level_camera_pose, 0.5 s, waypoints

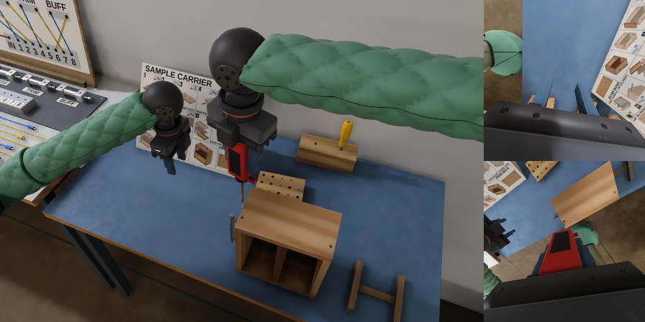R 0 486 415, 0 100 0, 80 0 -61, 42. L -171 702 588, 0 100 0, 38 0 93, 44. Base. Camera 931, 0 76 65, 100 0 0
R500621354500600500580500439042 L457675397500600500538500593044 B500500500

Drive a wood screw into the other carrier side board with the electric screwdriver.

R500624354500600500580500439032
